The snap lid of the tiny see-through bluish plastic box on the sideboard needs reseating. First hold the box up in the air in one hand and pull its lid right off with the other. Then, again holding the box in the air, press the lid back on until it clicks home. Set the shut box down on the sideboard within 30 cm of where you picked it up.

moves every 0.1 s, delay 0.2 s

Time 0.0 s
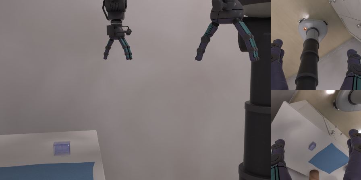C508 R487505501500600500581500442083t500450596i508549597m492549597e489429456 L541503385500600500419500558083t500550596i508451597m492451597e583433362

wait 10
R500503500 L500503500
R500510500e500509500 L500510500e500510500
R500517500e500518500 L500517500e500518500
R501521500e500522500 L501521500e500521500
R501519500e500520500 L501519500e500519500
R500513501e501515499 L500513500e501515500
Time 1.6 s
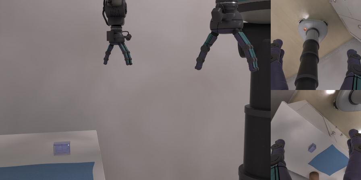C508 R487511501500600500581500442083t500450596i508549597m492549597e488433457 L541509385500600500419500558083t500550596i508451597m492451597e583437362

L500505500
R500500500
hold
hold
hold
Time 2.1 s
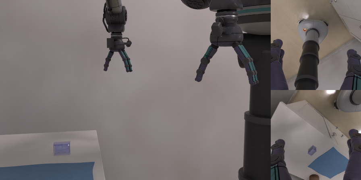C508 R487515501500600500581500442083t500450596i508549597m492549597e489439456 L541513385500600500419500558083t500550596i508451597m492451597e584443362

hold
R500502498499501500500
R500507495498503500500
R499512491496506499500e497508499
R499517486494510499500e496512498
R499521481493513498500e496515498
R501526477491516497500e496516499
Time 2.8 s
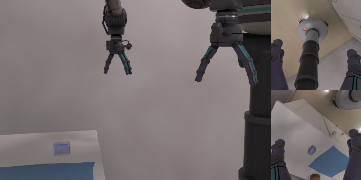C508 R487518499500600497579498438083t500450596i508549597m492549597e488441456 L541513385500600500419500558083t500550596i508451597m492451597e583443362

R502530473489519496500e495521500
R504533470487523495500e495524501
R506534467486527494500e496525503
R508535464485531492500e497525504
R510534462484535490500e498527505 Le500501500
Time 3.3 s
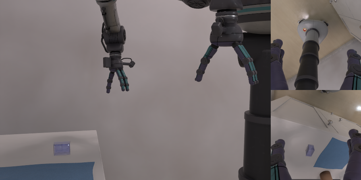C508 R487532486502598479555481419083t500450596i508549597m492549597e486451456 L541513385500600500419500558083t500550596i508451597m492451597e583443362

R510532462483538489500e500528506
R508529462482541487500e501528508
R506526463481544485500e502526511
R503522466480546484500e504527513
R499518470479547484500e505525513
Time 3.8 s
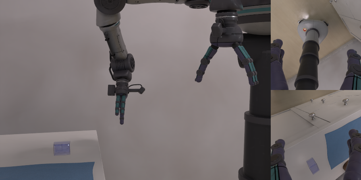C508 R491550465495587451490450414083t500450596i508549597m492549597e485465459 L541514385500600500419500558083t500550596i508451597m492451597e584443362

R494514475478548484500e506523515
R489510481477548485500e506519515
R484507487477547486500e507517516
R480504494477546487500e507514516
R477501500476545489500e507512517
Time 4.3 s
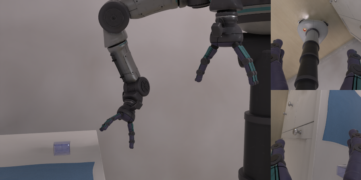C508 R488559450465568436422441479083t500450596i508549597m492549597e488478466 L541514385500600500419500558083t500550596i508451597m492451597e583443362

R476498506476542492500e506510515
R476496511477539494500e506507514
R476495514478536496500e506505513
R477494516480532498500e505503512
R480493517482528500500e504502511
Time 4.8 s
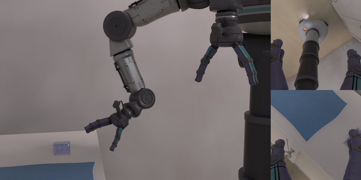C508 R476559452429552453432465564083t500450596i508549597m492549597e491483475 L541513385500600500419500558083t500550596i508451597m492451597e583443362

R483493517484524501500e503501509
R486494515486520501500e503501507
R489494513489516502500e502500506
R492495510492511502500e501499504
R495497506495507501500e501500503
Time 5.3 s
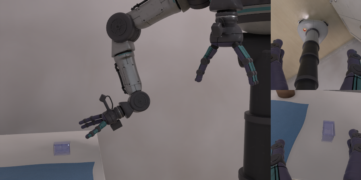C508 R465556461411541478472492596083t500450596i508549597m492549597e494484480 L541513385500600500419500558083t500550596i508451597m492451597e583443362

R497498503
hold
R501500500500500500500
hold
hold
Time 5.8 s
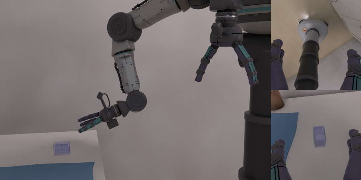C508 R463554464408538485484500599083t500450596i508549597m492549597e494484481 L541514385500600500419500558083t500550596i508451597m492451597e583443362

R500500500
Rt500502500i500498500m500498500
R498504500t500505500i500495500m500495500
R496509501t500509500i500491500m500491500
R494514501t500511500i500490500m500490500
R491518500t500510500i500489500m500489500
R489519500t500508500i500489500m500489500
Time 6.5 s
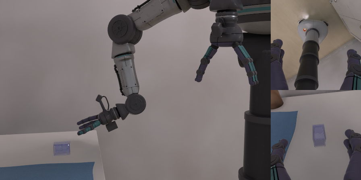C508 R462557465409538485484500599075t500457596i508542597m492542597e495486480 L541514385500600500419500558083t500550596i508451597m492451597e583443362

R488519500t500506500i500489500m500489500
R487517500t500505500i500491500m500491500
R486514499t500505500i500496500m500496500
R487511499t500506500i500497500m500497500
R488509499t500500499i500496499m500496499
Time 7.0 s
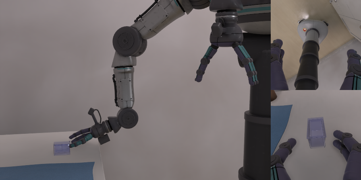C508 R455567465409538485484500599049t500467596i508528597m492528597e498494475 L541514385500600500419500558083t500550596i508451597m492451597e583443362

R490506498t500512499i500487498m500487498
R492504498t500499500i500499500m500499500
R494503499t500502500
R496502500t500499500
R498501500
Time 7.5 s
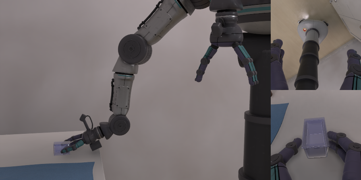C508 R450571464409538485484500599035t500474596i508521596m492521596e502500471 L541514385500600500419500558083t500550596i508451597m492451597e583443362

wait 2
R500499500i500499500m500499500
Rt500502500i500498500m500498500
Rt500507499i500495499m500495499
R500499499t500503500i500497500m500497500
Rt500505500i500495500m500495500
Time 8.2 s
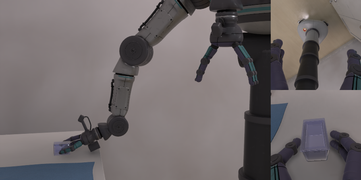C508 R449571464409538485484500599038t500475596i508524597m492524597e503501470 L541514385500600500419500558083t500550596i508451597m492451597e583443362

Rt500504500i500495500m500495500
Rt500505500i500495500m500495500
Rt500505500i500495500m500495500
Rt500499500i500495500m500497500
Rt500512496i500491497m500491497
Rt500523489i500483493m500482493
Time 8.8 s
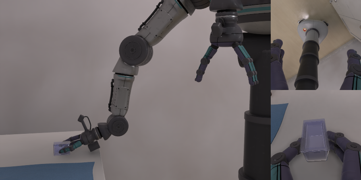C508 R449571464409538485484500599026t500481596i508518597m492518597e503501470 L541514385500600500419500558083t500550596i508451597m492451597e583443362

Rt500532481i500477489m500477489
hold
Ri500476489m500476489
hold
hold
R500494500 L500500500500499500500t500496500i500504500m500504500
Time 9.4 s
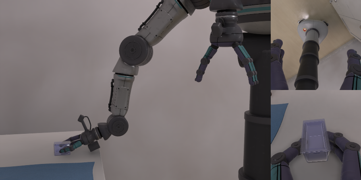C508 R449571464409538485484500599022t500483595i508516596m492516596e503501470 L541514385500600500419500558083t500550596i508451597m492451597e583443362

R501488499500499500500 L500500499500497500500t500493500i500507500m500507500
R504482497 L500501498500496500500t500490497i500510497m500510497
R508478494500498500500 L499501497500495500500t500489494i500511494m500511494
R513476489500493500500 L499502496500494500500t500490492i500511491m500511491
R519475484500487500500 L499502495500492500500t500491491i500511490m500511490
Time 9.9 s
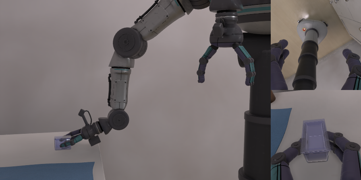C508 R450565463409538484483500599022t500483595i508516596m492516596e498496472 L541514385500600500416500554071t500542595i508460596m492460596e583443362

R525475479500483500500 L499503494500491500500t500491492i500510492m500510492
R530477474499481500500 L499503494500490500500t500490495i500509496m500509496
R534479471499480500500 L498503494500489500500t500492497i500503498m500503498
R536482469500479500500e498489509 L498503494500489500500i500504499m500504499
R537484468500479500500e499493506 L498504494500489500500t500497500
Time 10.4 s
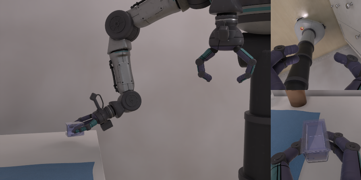C508 R462553451416538460457500591022t500483595i508516596m492516596e493483479 L540515382500600500409500540040t500527584i508475585m492475585e583444362

R538486468500479500500e499495503 L498504494500489500500i500502500m500502500
R538488468500479500500 L498504494500489500500
R537489467500479500500 L498504495500489500500
R537490467500478500500 L498505495500489501500
R538490467500478500500 L498505495500489501500
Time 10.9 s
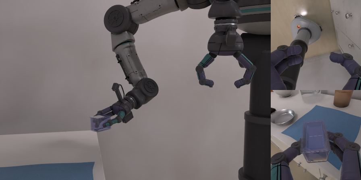C508 R482545434437538432427500568022t500483595i508516596m492516596e492479481 L539518379500600500402500521034t500523584i508478585m492478585e583446362

R538491467500479500500 L498506496500489500500
R538492466499479500500 L497506497499488500500
R538493466499479500500 L497506498499488500500
R537493467500479500500e499505483 L497506500500489500500
R537494467500479500500e499505481 L497507502500489500500
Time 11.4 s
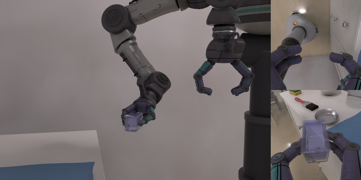C508 R502540415468537413406500535022t500483595i508516596m492516596e490480475 L537521377499600499400499500034t500523584i508478585m492478585e582448362

R537494467500480500500e499505477 L498506503500490500500
R534495469500481500500 L498505503500493500500
R531495472500483500500 L499504504500496500500
R527496476500485500500 L499504504500498500500
R524496479500487500500 L499503504
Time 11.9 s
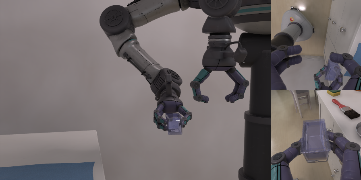C508 R521537397501537407400500499022t500483595i508516596m492516596e490483464 L536524378500600500401500483034t500523584i508478585m492478585e580449364

R520497483500492500500 L500502503
R516498486 L500501503
R512498490 L500501502
R508499493t500529483i500476488 L500501502
R504499497
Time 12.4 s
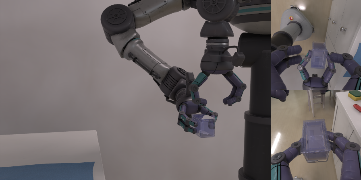C508 R532536388515537408401500483022t500483595i508516596m492516596e491484452 L536525379500600500402500482034t500523584i508478585m492478585e579450364

hold
R500500500
R500500500
hold
L499501502
L499504504
L499507506
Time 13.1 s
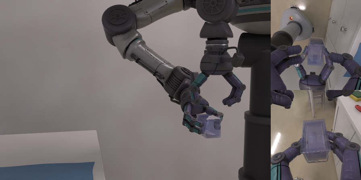C508 R534536386515537408401500483022t500483595i508516596m492516596e492485450 L535526380500600500402500482034t500523584i508478585m492478585e578451365

L499509506500500499500
L499509505
L499509503
L500508501499500500500
L500507500
